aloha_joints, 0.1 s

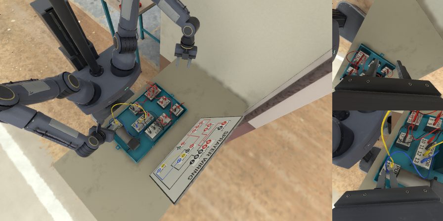R joints 28 26 19 113 2 63 -127, 336 -179 89, -31 53 -79, 86 51 0, 10. L joints -19 4 -37 105 -6 62 -71, 390 330 197, 12 -17 -98, 81 58 0, 50. Torso joints 470. Base. Camera 689 -186 946, -22 31 -93, 73 68 5
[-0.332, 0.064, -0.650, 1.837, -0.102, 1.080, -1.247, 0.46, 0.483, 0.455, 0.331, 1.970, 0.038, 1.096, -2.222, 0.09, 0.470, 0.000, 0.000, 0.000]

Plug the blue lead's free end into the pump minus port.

[-0.331, 0.064, -0.650, 1.837, -0.102, 1.080, -1.248, 0.46, 0.490, 0.470, 0.329, 1.968, 0.039, 1.089, -2.233, 0.00, 0.470, 0.000, 0.000, 0.000]
